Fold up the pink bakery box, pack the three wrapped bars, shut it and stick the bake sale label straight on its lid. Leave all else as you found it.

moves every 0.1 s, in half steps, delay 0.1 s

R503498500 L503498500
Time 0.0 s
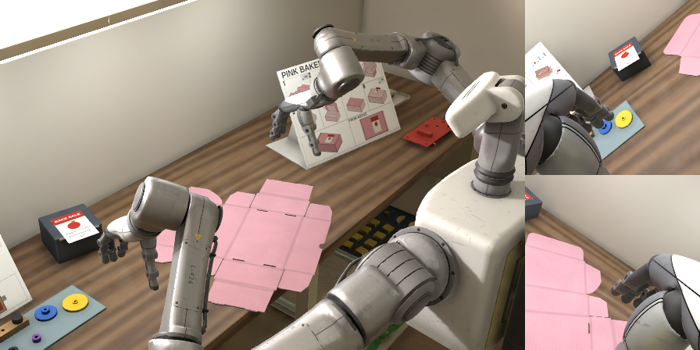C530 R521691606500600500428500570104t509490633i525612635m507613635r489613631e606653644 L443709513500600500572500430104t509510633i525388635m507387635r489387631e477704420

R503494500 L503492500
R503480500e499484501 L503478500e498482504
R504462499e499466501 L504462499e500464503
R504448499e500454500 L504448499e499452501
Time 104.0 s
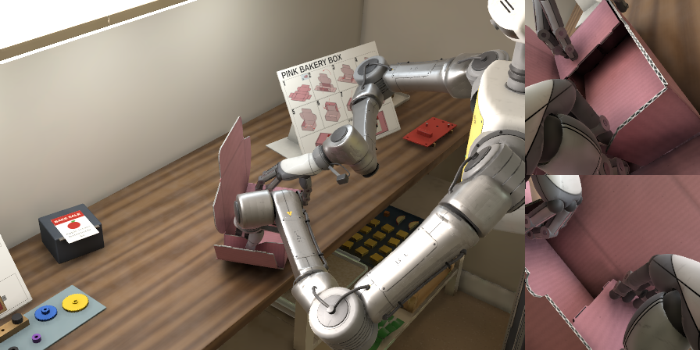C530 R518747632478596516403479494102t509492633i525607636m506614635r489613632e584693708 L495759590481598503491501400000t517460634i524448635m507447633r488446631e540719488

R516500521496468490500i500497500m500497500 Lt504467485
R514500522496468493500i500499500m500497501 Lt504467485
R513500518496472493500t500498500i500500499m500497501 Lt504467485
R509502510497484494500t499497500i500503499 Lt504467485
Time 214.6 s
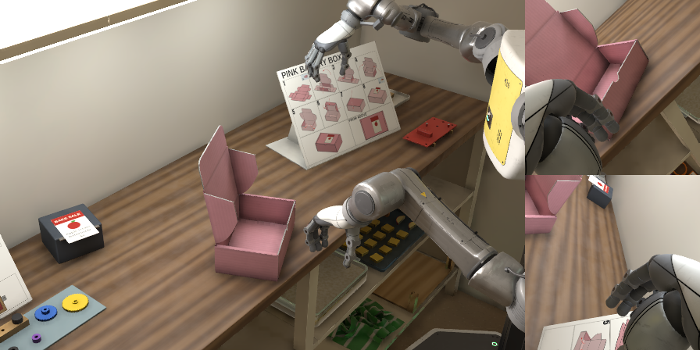C530 R551692711503600508405505469064t512511634i525591635m507591635r489591631e625677776 L544730555499600500564500423064t512489633i525409635m506409636r489409631e628705486

hold
hold
hold
hold
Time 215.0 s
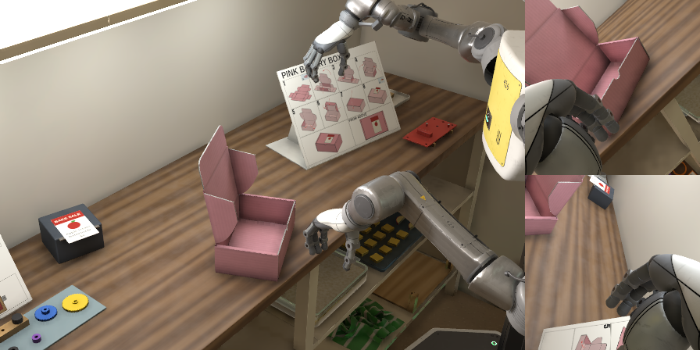C530 R550692709503600508405506469064t512511634i525591635m507591635r489591631e625676776 L543731553500600500565500424064t512489633i525409635m506409636r489409631e628705486

hold
hold
hold
hold
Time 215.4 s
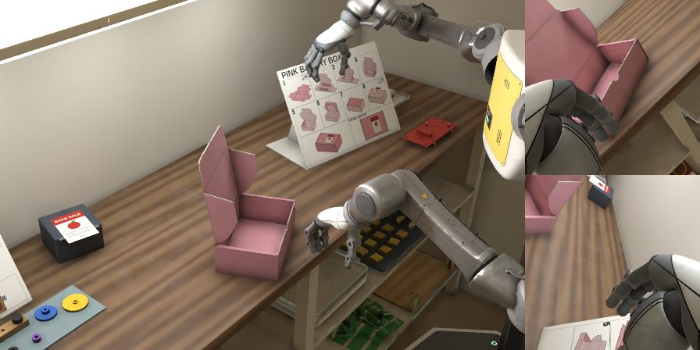C530 R550692710503600508405505469064t512511634i525591635m507591635r489591631e625676777 L543731554500600500565500424064t512489633i525409635m506409636r489409631e628705486

R507496507
R527484545
R548472586501498501500
R562466608501496501500e627466533
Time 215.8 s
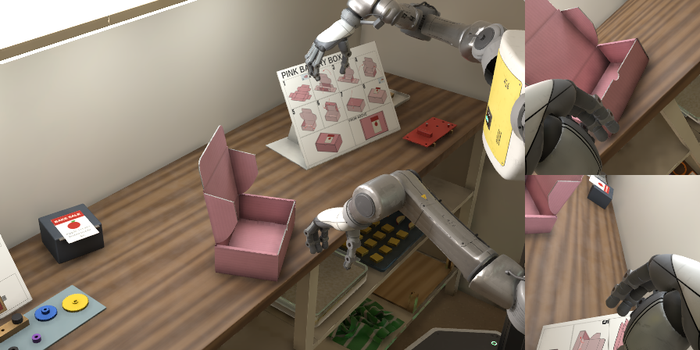C530 R552691714503600508405505469064t512511634i525591635m507591635r489591631e630674778 L543731554500600500565500424064t512489633i525409635m506409636r489409631e628705486

R565466611501498501500e615494520
R564468610501498501500e593524508
R562472608503500500500e569544499
R565476608
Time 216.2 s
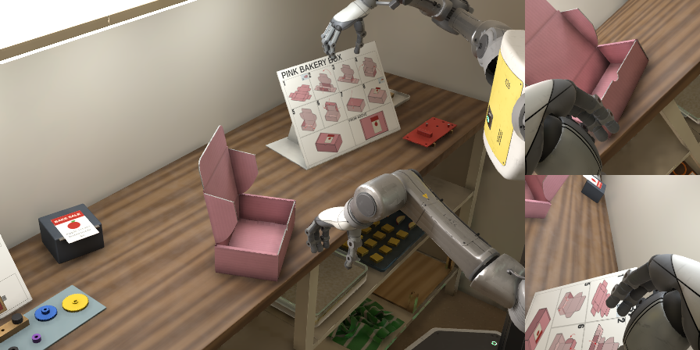C530 R565684737500600509406503467064t512511634i525591635m507591635r489591631e654673783 L544731554500600500565500424064t512489633i525409635m506409636r489409631e628705486

R568478608504500499500
R572480607
R575486607503502500500e556528490
R577494606503502500500e567512491
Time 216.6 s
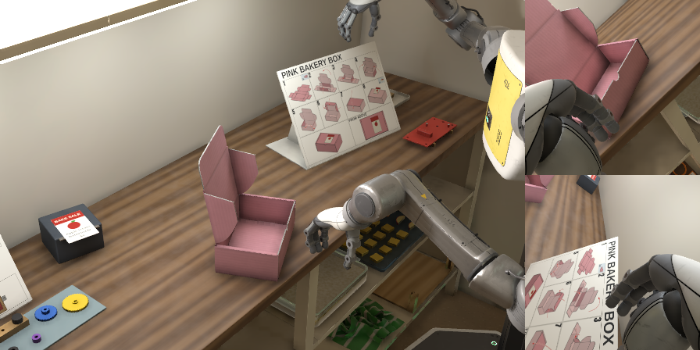C530 R578679760499599510406503466064t512511634i525591635m507591635r489591631e666684782 L543731554500600500565500424064t512489633i525409635m506409636r489409631e628705486

R577500606504500499500e576496491
R577508606504500499500e574494490
R575516604503498500500e569496487
R575530602503496500500e553512484
